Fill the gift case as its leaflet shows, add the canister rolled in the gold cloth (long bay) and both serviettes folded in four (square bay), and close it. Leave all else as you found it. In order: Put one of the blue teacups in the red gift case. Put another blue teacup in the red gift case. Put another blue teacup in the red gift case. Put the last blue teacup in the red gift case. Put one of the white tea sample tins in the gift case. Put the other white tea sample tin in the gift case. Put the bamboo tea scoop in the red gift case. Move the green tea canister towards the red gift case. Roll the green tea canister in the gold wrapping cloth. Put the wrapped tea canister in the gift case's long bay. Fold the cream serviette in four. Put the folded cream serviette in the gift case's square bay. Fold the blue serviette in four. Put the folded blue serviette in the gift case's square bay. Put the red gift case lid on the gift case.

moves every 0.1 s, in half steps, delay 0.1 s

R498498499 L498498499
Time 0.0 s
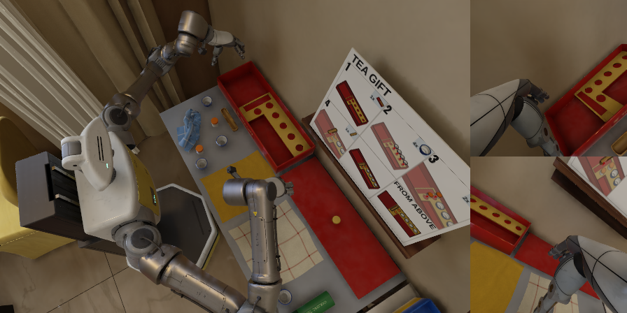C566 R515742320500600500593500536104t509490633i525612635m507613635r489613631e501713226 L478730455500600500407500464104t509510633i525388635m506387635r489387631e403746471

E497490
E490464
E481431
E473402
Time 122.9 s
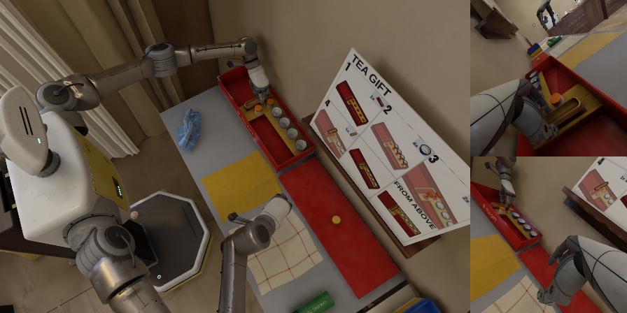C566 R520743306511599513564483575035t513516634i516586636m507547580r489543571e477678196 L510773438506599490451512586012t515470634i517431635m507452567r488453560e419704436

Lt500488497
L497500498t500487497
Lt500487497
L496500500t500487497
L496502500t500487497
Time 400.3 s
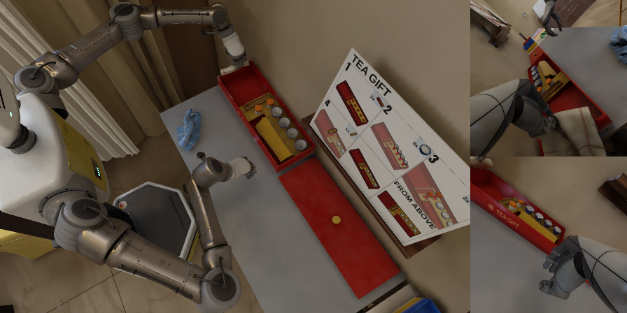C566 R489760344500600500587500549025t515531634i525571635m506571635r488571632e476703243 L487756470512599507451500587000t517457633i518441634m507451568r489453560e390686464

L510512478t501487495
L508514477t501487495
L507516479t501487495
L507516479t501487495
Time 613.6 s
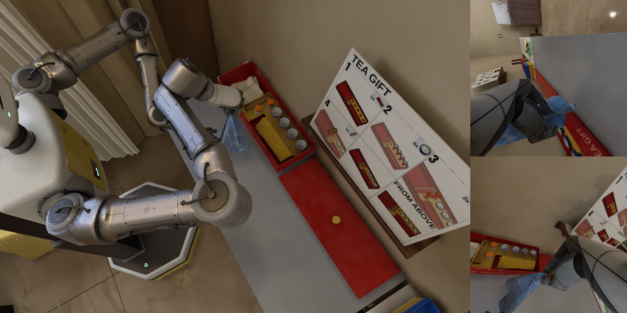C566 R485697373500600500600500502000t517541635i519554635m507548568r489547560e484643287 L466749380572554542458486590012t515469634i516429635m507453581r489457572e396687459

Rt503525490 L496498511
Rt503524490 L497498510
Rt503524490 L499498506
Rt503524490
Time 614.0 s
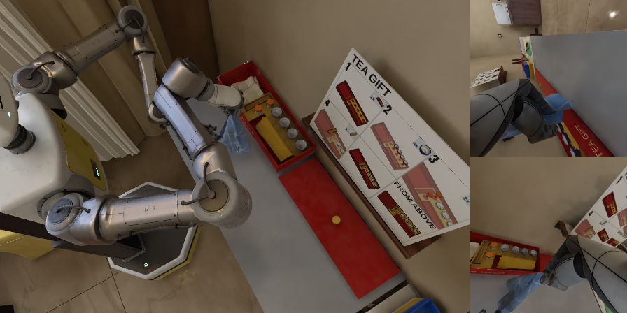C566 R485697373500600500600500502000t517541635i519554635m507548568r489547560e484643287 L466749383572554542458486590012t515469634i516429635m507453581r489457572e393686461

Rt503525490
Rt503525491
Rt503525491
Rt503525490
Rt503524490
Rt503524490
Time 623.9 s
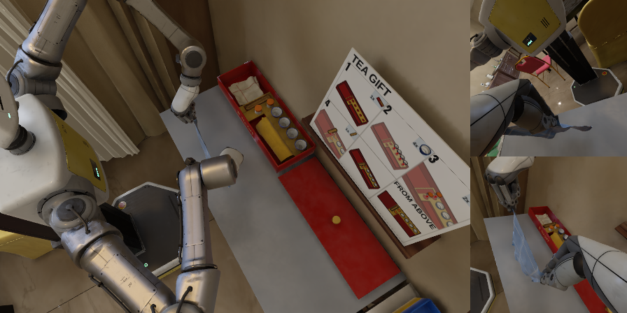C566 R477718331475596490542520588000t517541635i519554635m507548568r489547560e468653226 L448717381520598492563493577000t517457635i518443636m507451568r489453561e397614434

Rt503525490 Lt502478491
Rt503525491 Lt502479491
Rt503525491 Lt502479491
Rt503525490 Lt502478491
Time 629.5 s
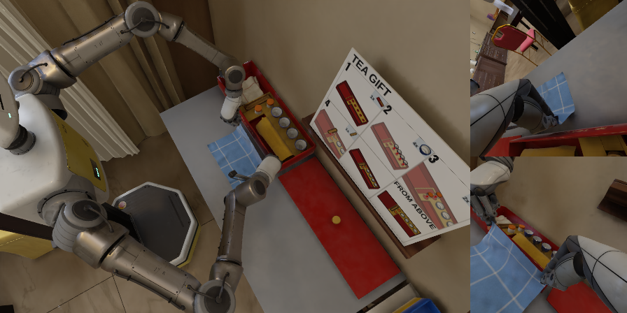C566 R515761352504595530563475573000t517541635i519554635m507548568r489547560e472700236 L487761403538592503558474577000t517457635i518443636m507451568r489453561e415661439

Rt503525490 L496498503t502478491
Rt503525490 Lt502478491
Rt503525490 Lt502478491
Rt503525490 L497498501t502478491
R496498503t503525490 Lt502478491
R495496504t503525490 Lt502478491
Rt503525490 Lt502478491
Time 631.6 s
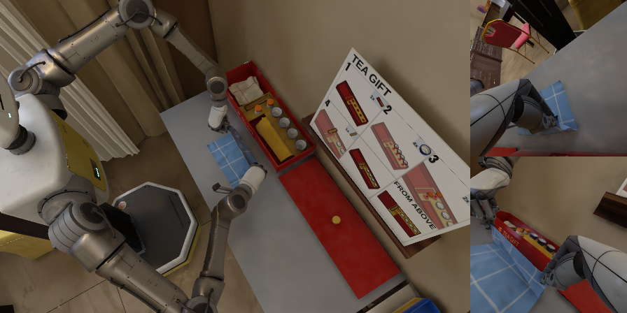C566 R503767348512591540560461570000t517541635i519554635m507548568r489547560e459716226 L474767398544590507554467577000t517457635i518443636m507451568r489453561e411657443

R469520490507500495500t503525490e456548489 L469518490505500491500t502478491
R469522490508500493500t503525490e453548490 L468518491502500492500t502478491
R469522490508500493500t503525490e450550490 L469520490502498492500t502478491
R471522491508500493500t503525490 L469520490503498495500t502478491
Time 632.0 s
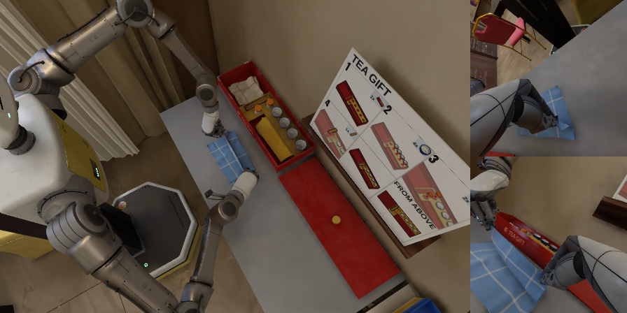C566 R496771346516588545558454568000t517541635i519554635m507548568r489547560e450726223 L468771396549586510552462577000t517457635i518443636m507451568r489453561e410656444

R471522491508500493500t503525490 L469520490503500495500t502478491
R475520491508500493500t503525490 L474518492503500495500t502478491
R479516493506500494500t503525490 L480516495503500495500t502478491
R486508497505500496500t503525490 L486510497t502478491
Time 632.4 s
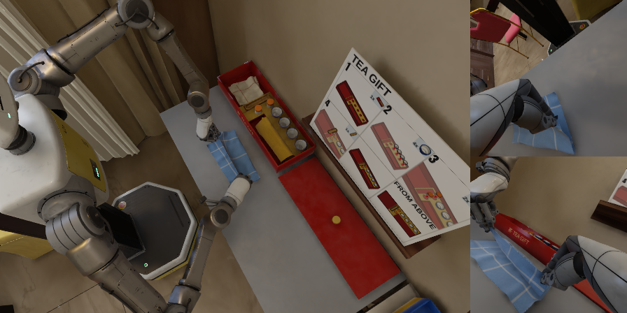C566 R491776344520584550556448565000t517541635i519554635m507548568r489547560e437736221 L463775394553584512549458576000t517457635i518443636m507451568r489453561e411656443

Rt503525490 Lt502478491
R497500501t503525490 Lt502478491
Rt503525490 Lt502478491
Rt503525490 Lt502478491
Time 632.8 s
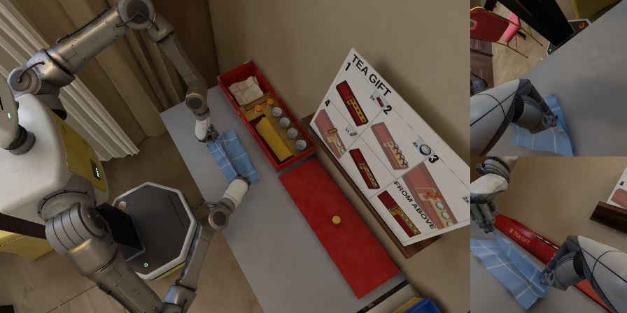C566 R490777344521583551555446564000t517541635i519554635m507548568r489547560e433740221 L462776394553584513549457576000t517457635i518443636m507451568r489453561e411656443

Rt503525490 Lt502478491
Rt503525490 Lt502478491
Rt503525490 Lt502478491
Rt503525490 Lt502478491
Rt503525490 L496498503t502478491
Rt503525490 Lt502478491
Rt503525490 Lt502478491
Rt503525490 Lt502478491
Rt503525490 Lt502478491
Rt503525490 L497500501t502478491
R493500501t503525490 L496502500501498498500t502478491
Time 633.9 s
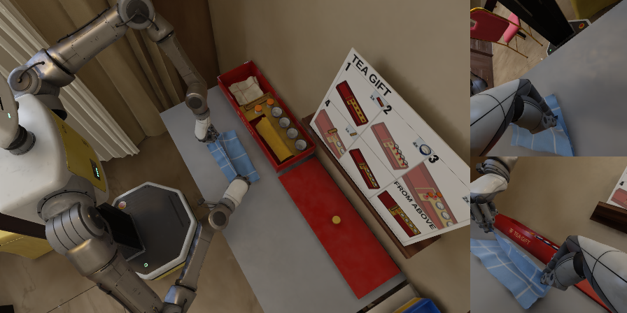C566 R490777344521583551555446564000t517541635i519554635m507548568r489547560e433740221 L462776394553584513549457576000t517457635i518443636m507451568r489453561e411656443

R488504500501500498500t503525490 L491506500503498499500t502478491
R484508500t503525490 L485508498505500498500t502478491
R482512499502500497500t503525490 L480512495506500497500t502478491
R481512496504500497500t503525490 L482512492505498496500t502478491
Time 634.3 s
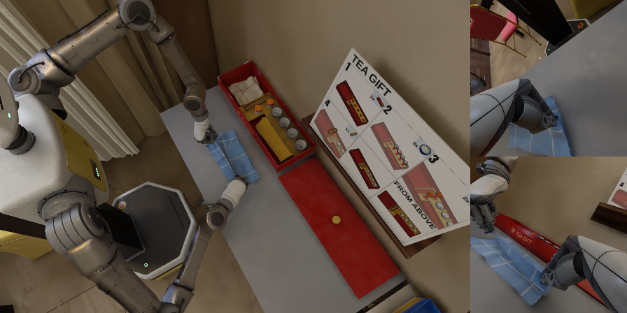C566 R488778344522583552554446564000t517541635i519554635m507548568r489547560e430741222 L460778393554583515548455575000t517457635i518443636m507451568r489453561e412656441

R482512495504500497500t503525490 L482510492504498497500t502478491
R481512494t503525490 L482510492504500497500t502478491
R482510492501500498500t503525490 L480510491503500499500t502478491
R483508493501500498500t503525490 L482506487t502478491
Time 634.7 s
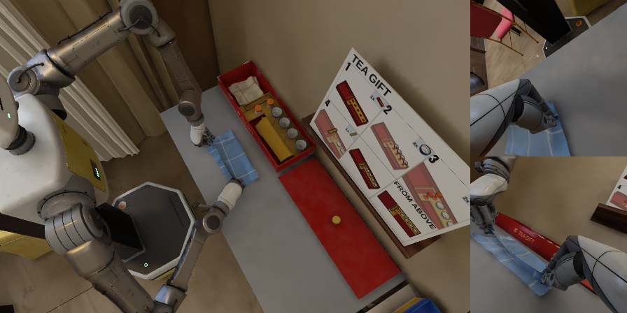C566 R485781342523581553554444563000t517541635i519554635m507548568r489547560e423746222 L456781392556581518547452574000t517457635i518443636m507451568r489453561e415655437

R487506490t503525490 L486504488t502478491
R493500487t503525490 L492502486t502478491
R500498484t503525490 L498500483t502478491
R504500484t503525490 L502498485t502478491
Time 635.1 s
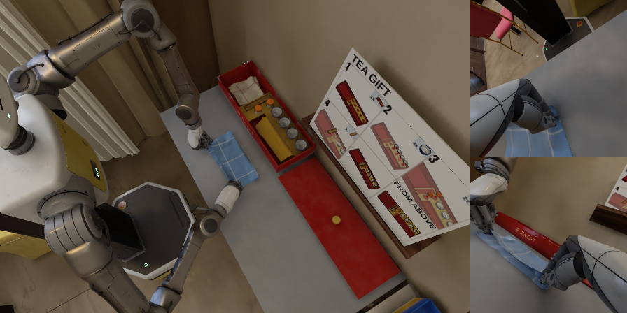C566 R483782340524581554553443563000t517541635i519554635m507548568r489547560e419747221 L454782389555581518547452574000t517457635i518443636m507451568r489453561e417654434

R505500487t503525490 L504498489t502478491
R502498492t503525490 Lt502478491
Rt503525490 Lt502478491
Rt503525490 Lt502478491
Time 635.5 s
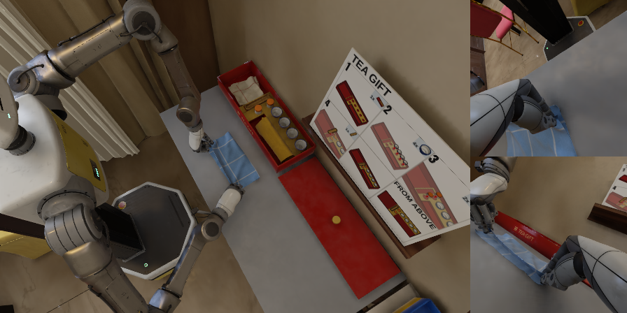C566 R484782337523581554553443563000t517541635i519554635m507548568r489547560e418746219 L456782387555581518547452574000t517457635i518443636m507451568r489453561e418654431

Rt503525490 Lt502478491
Rt503525490 Lt502478491
Rt503525490 Lt502478491
Rt503524491i503479491 Lt502479491
Rt502517493i501487494m500500503r500498502 Lt501485494i502516493m500501503r500501502
Rt500504497i499502499m500498507r500499505 Lt500498498i500502498m500502508r500501506
Rt499496499i498515502m500500509r500496508 Lt499506499i499492499m500501507r500503510
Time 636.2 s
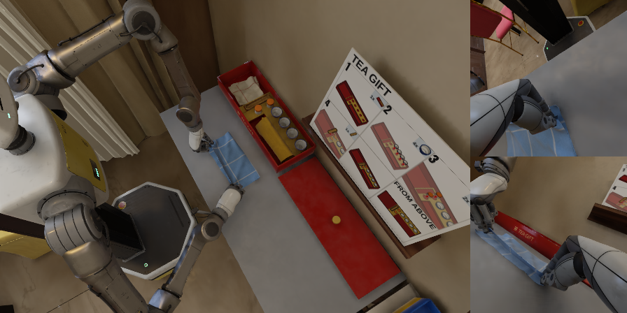C566 R484782337523581554553443563000t517540635i518554635m507548570r489546561e418746219 L455782387555581518547452574000t517457635i518443636m507452570r489454562e418654432

Rt499494499i498512500m500500507r500497508 Lt499508500i499491500m500501508
Rt499493500i499510500m500500502r500499506 Lt499509501i499490500m500500506
Ri500503499m500500502 Lt499504500i499495500m500501504
Rt500499500i500501500m500500502 Lt500501500i500499500m500500501
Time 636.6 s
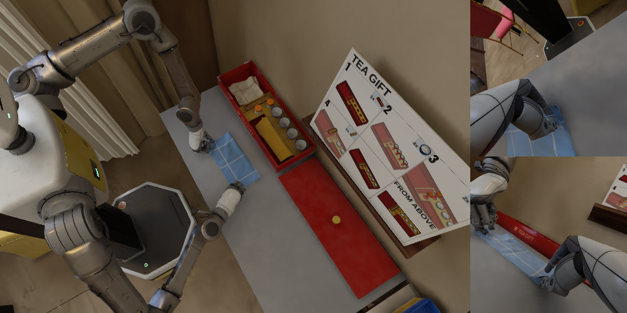C566 R484782337523581554553443563005t516536634i517566635m507548578r489543570e418746219 L455782387555581518547452574004t516464634i517435635m507453579r489457571e418654432

hold
Rm500500502
Ri500499500
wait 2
R495496497 L492498498
R491494492 L486496497
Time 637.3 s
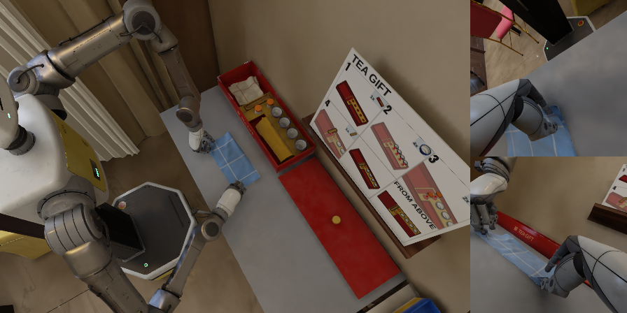C566 R484782337523581554553443563006t516535634i517566635m507547580r489544571e418746219 L455782387555581518547452574006t516465634i517434635m507453580r489457571e418654432

R487490486 L482492495
R487488486 L480488495
R491486488497494501500 L482484499494496503500
R497482489495490504500 L487482502487492507500
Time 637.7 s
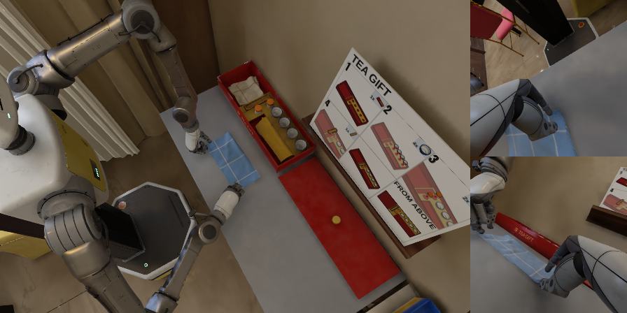C566 R482781334523581554553443563006t516535634i517566635m507547580r489544571e416744217 L452780385555581518547452574006t516465634i517434635m507453580r489457571e418652431

R499480493493486505500 L490482506484492507500
R499478493493486505500 L492480507484492507500
R499474493493486505500 L492474507484490507500
R499472490492488507500 L492472507484490507500
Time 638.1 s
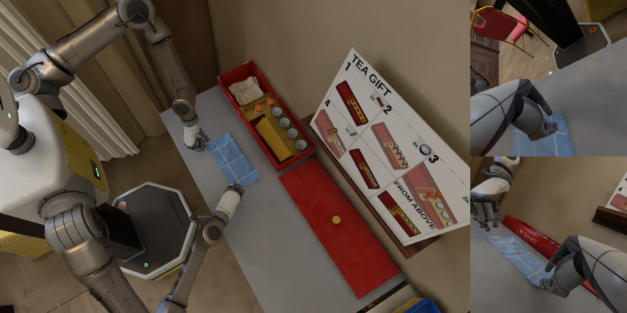C566 R482776332514585551548449571006t516535634i517566635m507547580r489544571e429730210 L450776386548587511543465583006t516465634i517434635m507453580r489457571e410654444

R499474493494490506500 L494476506487494507500
R500480496496492503500 L495482504491496504500
R501490498497496501500 L498490503
hold
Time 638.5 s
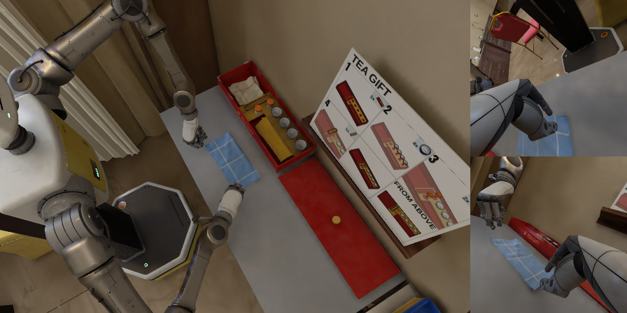C566 R482772331509587549545453576006t516535634i517566635m507547580r489544571e436722208 L449772387545589507541472587006t516465634i517434635m507453580r489457571e406655449

L497498501
hold
R497496501500498500500t499498500i499503500 L497498501500498500500t500502500i500498500
R496494503498494499500t499494500i499506500 L501496503496494503500t499505500i499494500
R497492505496490500500t498491500i499509500 L504492505492490507500t498508500i499491500
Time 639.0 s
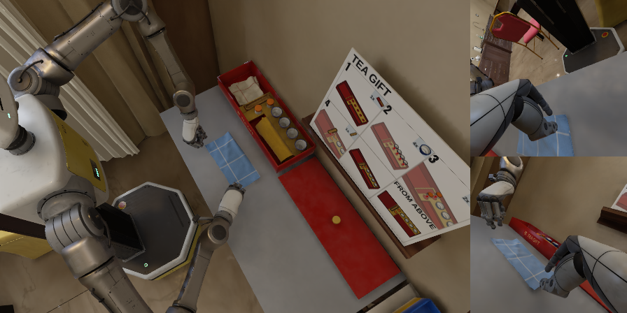C566 R482772331509587549545453576007t516534634i517567635m507547580r489544571e437720208 L449772387545589507541472587006t516466634i517433635m507453580r489457571e405655450

R495488509491484500500t499490500i500510500 L509488508486486508500t498510500i499490500
R496484511489478499500 L514486508482482511500
R496482511487476499500 L517486507481480513500
R496484511487476499500t500499500 L517488507481478513500
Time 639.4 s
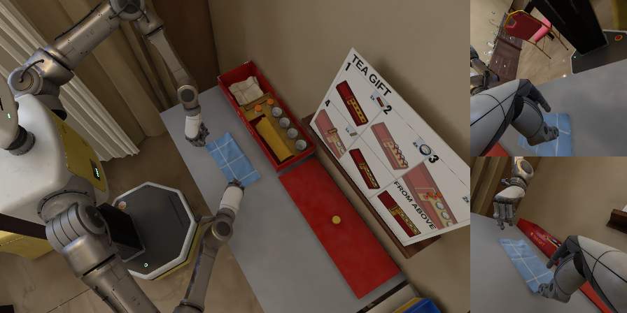C566 R481770333504589545536457583023t514524634i516577635m507548581r489544571e446711210 L451770388538592504533483593022t514476634i516423635m507453580r489457571e401659454

R493484512488476500500 L519488506480478512500
R492486514488474500500 L519488506480480512500
R494488515488474500500 L519492506481480513500
R496490516487476499500 L520494505481478513500
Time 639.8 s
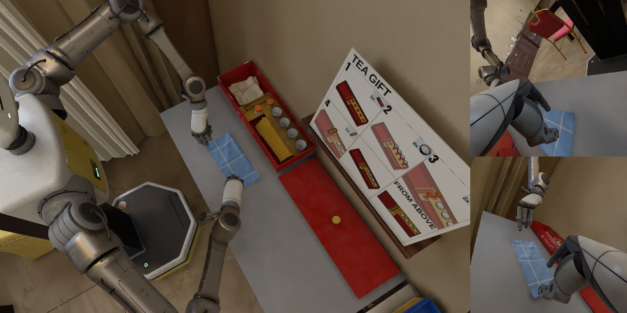C566 R480768335497593537519465592024t514523634i516578635m507548581r489544571e459696216 L455768389529596495519499598024t514477634i516422635m507453580r489457571e397665459

R494490515487476499500 L522494506481478513500
R492492518487476499500 L522494506482478511500
R491494520489476496500 L521496503489478508500
R491496520492474491500 L522500501495476504500
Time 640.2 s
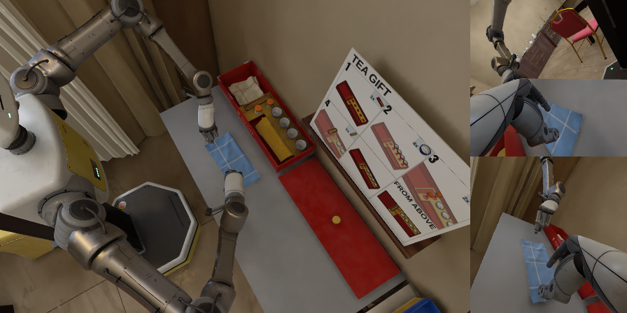C566 R479767338492596527502473596024t514523634i516578635m507548581r489544571e470683227 L460767390520597486502514599024t514477634i516422635m507453580r489457571e395671461

R489498519492474486500 L529500498502474501500
R489498519494476483500 L532498495505474498500
R490498522494476483500 L536498493507474499500
R488500525494474483500 L537500491509472500500
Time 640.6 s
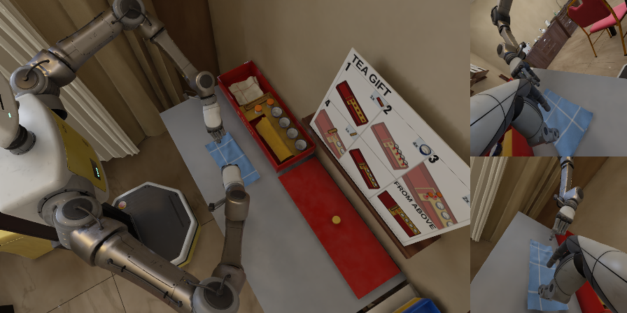C566 R478767342497598520482479596024t514523634i516578635m507548581r489544571e476676236 L467767389520597490483514598024t514477634i516422635m507453580r489457571e397672459

R489500528492474482500 L538502489509472500500
R486502529492476482500 L537502487507474499500
R486502529494476483500 L536500481507474499500
R483502530494476483500 L532502479507474499500
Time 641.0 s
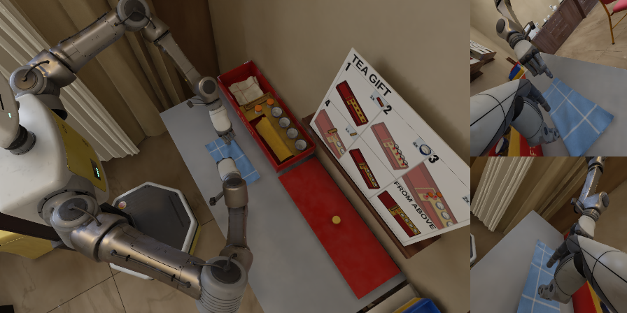C566 R476767347507598516462488592024t514523634i516578635m507548581r489544571e482670248 L476768387520598499464508593024t514477634i516422635m507453580r489457571e403669454

R482502531494480485500 L528502475508478498500
R480506535497486489500 L524506470505484498500
R476512539498492495500 L523512463503492499500
R475518544 L525520459
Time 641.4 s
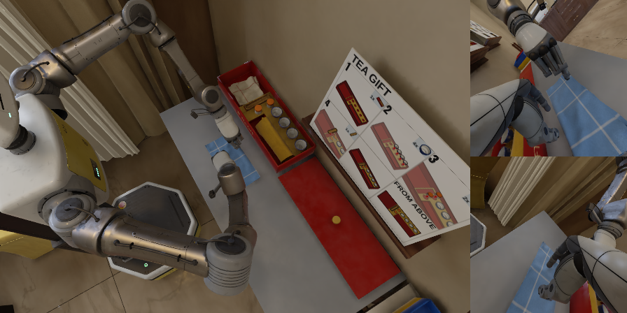C566 R474769354515598514448496585024t514523634i516578635m507548581r489544571e486666260 L483769382519598507449504586024t514477634i516422635m507453580r489457571e410667447

R478526538 L522526464
R482532529 L515530474501500498500
R488536516 L508536486
R494538506 L500538496
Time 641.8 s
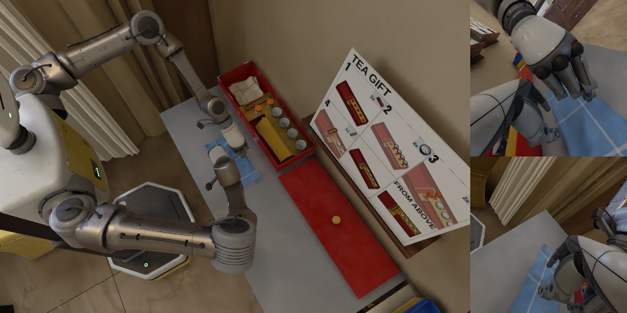C566 R470775362516598514447497585024t514523634i516578635m507548581r489544571e488671270 L488775375519598508448503586024t514477634i516422635m507453580r489457571e415672439

R496534500 L496536500
R497526501 L495528502
R497514501 L497514501
hold
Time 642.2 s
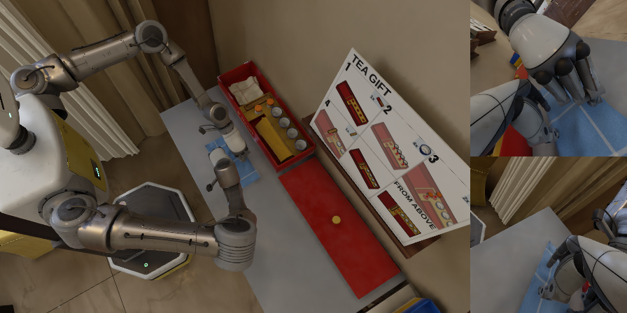C566 R469782363516598514447496585024t514523634i516578635m507548581r489544571e488678271 L488783374519598508448503586024t514477634i516422635m507453580r489457571e415680438

hold
hold
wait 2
R499502502 L499500502
R499504502 L499502502
